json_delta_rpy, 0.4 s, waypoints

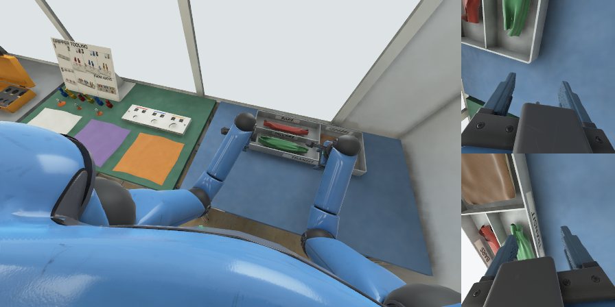R 567 -246 124, 32 0 -95, -95 -1 -32, 71. L 567 87 124, 32 0 -95, -95 -1 -32, 71. Base. Camera 95 20 805, 49 15 -86, 29 -96 0

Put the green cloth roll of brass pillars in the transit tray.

{"right": {"position": {"x": -48.5, "y": -11.0, "z": 5.2}, "rotation": {"roll": -0.1, "pitch": -2.8, "yaw": 0.0}, "grip": 0.84}, "left": {"position": {"x": -48.4, "y": 36.7, "z": 5.3}, "rotation": {"roll": 0.2, "pitch": -2.5, "yaw": 0.0}, "grip": 0.84}}
